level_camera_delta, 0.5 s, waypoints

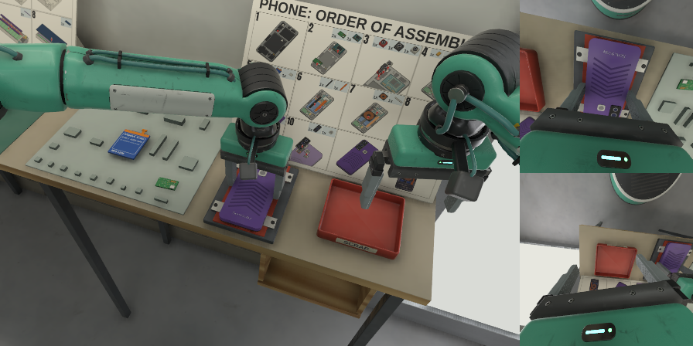R 227 429 318, 0 100 0, -100 0 2, 110. L 16 563 445, 0 100 0, -95 0 32, 77. Camera 594, 3 77 64, 100 -5 0

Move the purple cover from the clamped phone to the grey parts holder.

R500500500 L496484502500500500490
